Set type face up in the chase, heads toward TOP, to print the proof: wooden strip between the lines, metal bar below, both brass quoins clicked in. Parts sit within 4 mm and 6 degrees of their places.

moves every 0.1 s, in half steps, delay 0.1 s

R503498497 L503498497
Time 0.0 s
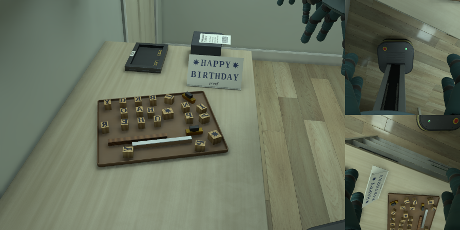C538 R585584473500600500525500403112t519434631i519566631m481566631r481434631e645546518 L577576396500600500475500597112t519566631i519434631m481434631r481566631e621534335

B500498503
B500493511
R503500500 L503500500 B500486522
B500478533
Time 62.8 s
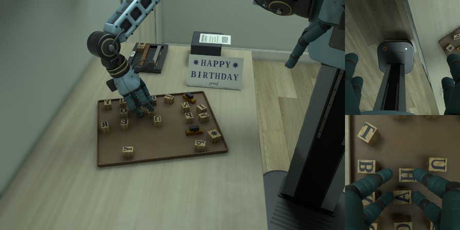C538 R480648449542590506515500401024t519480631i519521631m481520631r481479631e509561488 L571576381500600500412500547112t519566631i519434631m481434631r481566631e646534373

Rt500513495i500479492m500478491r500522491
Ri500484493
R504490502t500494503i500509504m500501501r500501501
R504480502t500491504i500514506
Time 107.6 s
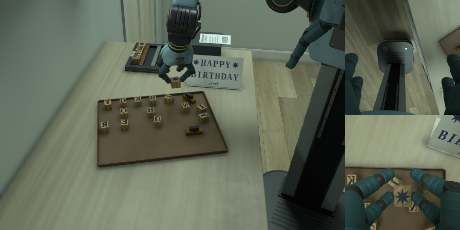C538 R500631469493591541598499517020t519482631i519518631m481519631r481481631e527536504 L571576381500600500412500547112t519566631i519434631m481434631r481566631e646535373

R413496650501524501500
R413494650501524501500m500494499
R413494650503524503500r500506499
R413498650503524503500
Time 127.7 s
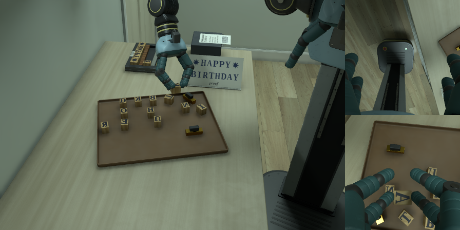C538 R501630454516579441403500474020t519482631i519518631m481520632r481480632e534522491 L571576382500600500412500547112t519566631i519434631m481434631r481566631e646534373

R416498664501534501500r500504499
R433500673501532501500r500505499e475536526
R445500678501530501500e470542526
R455502683501530501500m500495498
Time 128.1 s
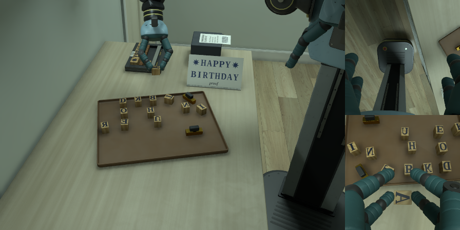C538 R487630480505578438400500493020t519482631i519518631m481520632r481481632e531526497 L571575382500600500412500547112t519566631i519434631m481434631r481566631e646534373

R462508684501528501500r500505498
R469522683501526501500
R477538659503522500500m500495498
R485550616m500494498
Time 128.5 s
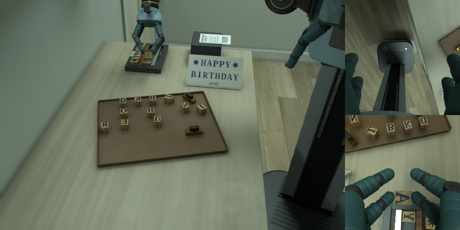C538 R480631508495578438400500508020t519482631i519518631m481520631r481481631e526535504 L571576381500600500412500547112t519566631i519434631m481434631r481566631e646534373

R492546568503508500500
R498532532
Rm500494499r500506498
hold
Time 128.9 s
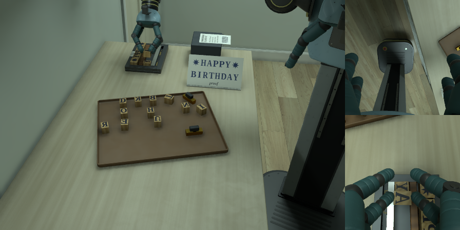C538 R478638520492579439401500513020t519482631i519518631m481519631r481481631e523546509 L571576381500600500412500547112t519566631i519434631m481434631r481566631e646534373

Rm500493499
R504500502
hold
Rm500493498r500507499
hold
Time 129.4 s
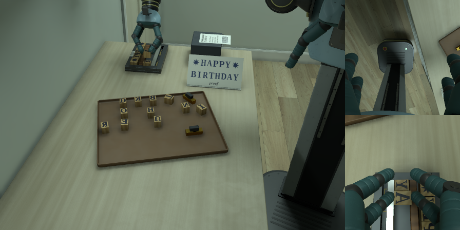C538 R478639520492579439401500513020t519482631i519518631m481519632r481481631e523547509 L571576381500600500412500547112t519566631i519434631m481434631r481566631e646534373

hold
R504500502500502500500r500507498
R504508502m500492498
R504518502m500492497
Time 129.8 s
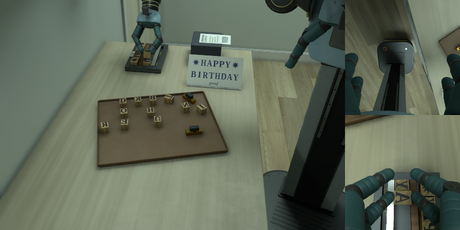C538 R478639520492579439401500513020t519482631i519518631m481519632r481481632e523547509 L571576381500600500412500547112t519566631i519434631m481434631r481566631e646534373

R503526500499502501500r500508497
R503528500
R501526499
R502518496
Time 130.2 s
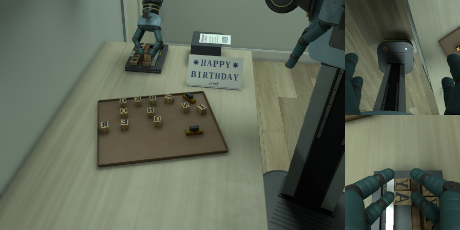C538 R478642520491579439401500514020t519482631i519518631m481519631r481481631e522549509 L571576381500600500412500547112t519566631i519434631m481434631r481566631e646534373

R502510496
hold
Rm500491497r500508497
hold
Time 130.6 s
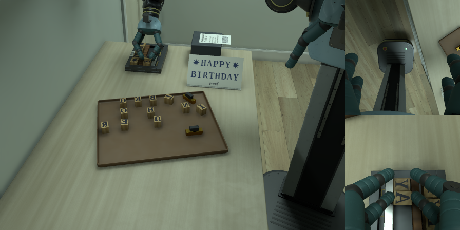C538 R478645519491579439401500514020t519482631i519518631m481519631r481481631e521551510 L571576381500600500412500547112t519566631i519434631m481434631r481566631e646534373

hold
Rt500493500i500507500m500499498r500501498
Rm500500498r500500498
Rm500501498r500499498
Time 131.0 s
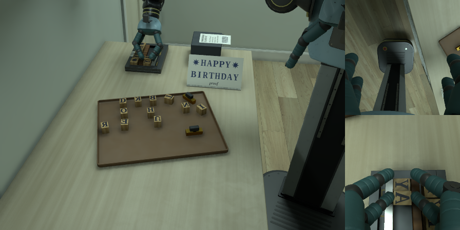C538 R478645519491579439401500514023t519480631i519519631m481519631r481481631e521551510 L571576381500600500412500547112t519566631i519434631m481434631r481566631e646534373

Rm500501499r500499499
Rm500502500r500498500
Rm500503501r500497501
Rm500504502r500496502
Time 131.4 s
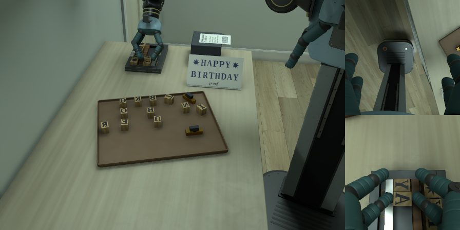C538 R478645519491579439401500514033t519475631i519525631m481521629r481479629e521551510 L571576381500600500412500547112t519566631i519434631m481434631r481566631e646534373

hold
R503492500
R503482500m500501500
R503468500
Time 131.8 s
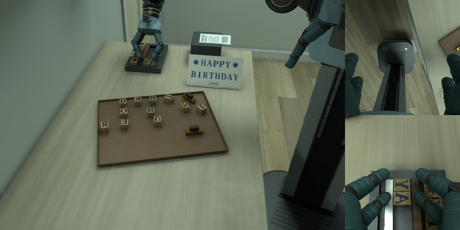C538 R478644519491579439401500514034t519475631i519525631m481525631r481475631e521550510 L571576381500600500412500547112t519566631i519434631m481434631r481566631e646534373

R503456500
R499446484503488500500
R493440457506466500500
R487444425508438500500
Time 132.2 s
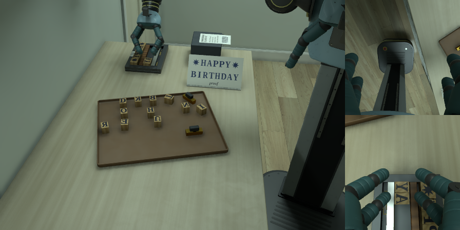C538 R478638518493579439401499512034t519475631i519525631m481525631r481475631e523546509 L571575382500600500412500547112t519566631i519434631m481434631r481566631e646534373

R482458396511416500500e471486431
R478474380513400502500e455502405
R477488371511392503500e448514384
R477496368511390506500e450522374
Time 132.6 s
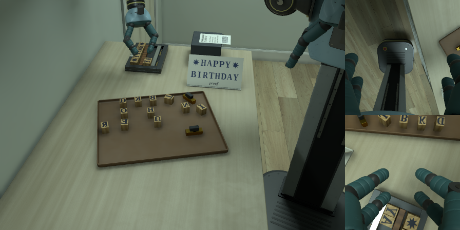C538 R475631503518583448406500467034t519475631i519525631m481525631r481475631e520542499 L571576381500600500412500547112t519566631i519434631m481434631r481566631e646534373

R480502368510390507500e459528360
R481504369508390509500e468534355
R481508369505390509500e483534368
R480516371505390509500e491536385
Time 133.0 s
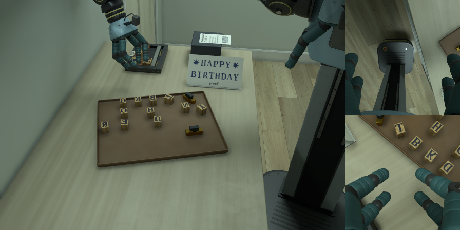C538 R471631483540587471442500419034t519475631i519525631m481525631r481475631e513545477 L571576381500600500412500547112t519566631i519434631m481434631r481566631e646534373

R480532373502390511500
R481544392501404510500
R485554420500428508500
R493548452500456506500
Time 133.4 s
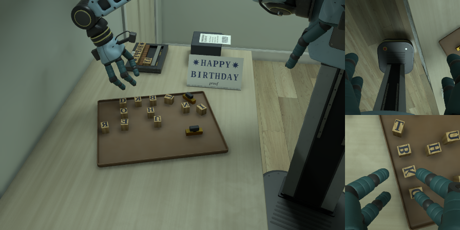C538 R468636464544590499496501400034t519475631i519525631m481525631r481475631e512550460 L571576381500600500412500547112t519566631i519434631m481434631r481566631e646534373

R498532477498478504500
hold
hold
hold
